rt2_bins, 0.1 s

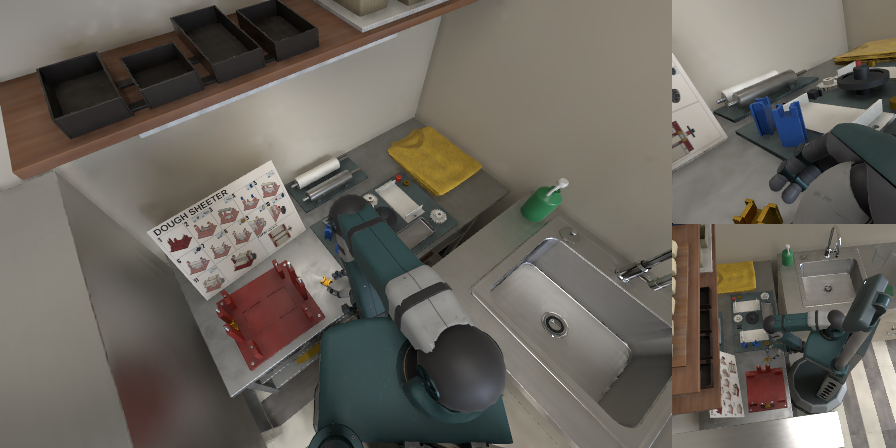R 360 185 32, 31 77 -56, 92 -38 -1, 33, tips 15 23 125, 24 71 125, 6 71 126. Base. Camera 9 174 971, 53 1 -85, 1 -100 0

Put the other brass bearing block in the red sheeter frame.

0 129 130 125 128 128 128 164 128 128 128 128 128 128 128 128 128 128 128 128
